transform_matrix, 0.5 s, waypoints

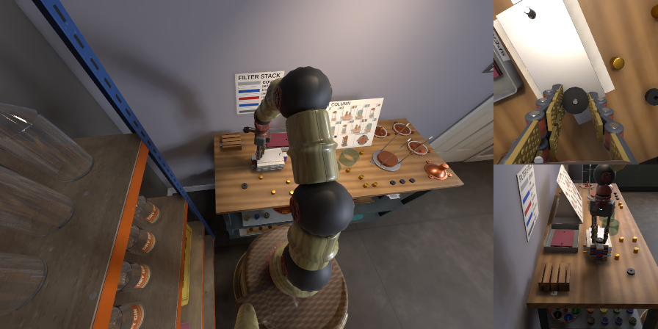R 595 -107 118, 0 0 -100, -81 59 1, 33. Base. Camera 45 167 927, 52 -19 -83, -34 -94 0
matrix: -0.588 -0.808 -0.004 0.595 -0.809 0.588 0.004 -0.107 -0.001 0.005 -1.000 0.118; gripper: 0.033
base: 0.000 0.000 0.000

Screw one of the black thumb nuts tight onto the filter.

matrix: -0.999 -0.033 -0.002 0.595 -0.033 0.999 0.004 -0.108 0.002 0.004 -1.000 0.118; gripper: 0.043
